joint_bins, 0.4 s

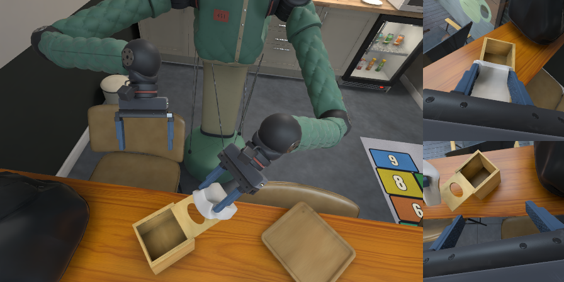R joints 72 47 -65 116 -126 84 53, 821 -173 212, 59 10 -80, 16 -99 -1, 110. L joints 55 24 -41 96 -121 69 -3, 928 9 193, 50 -61 -62, -78 -63 0, 53. Torso joints 755. Camera 1163 3 669, -64 -2 -77, -11 99 7

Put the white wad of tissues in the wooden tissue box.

128 130 128 131 128 129 128 255 128 128 128 128 128 128 128 121 128
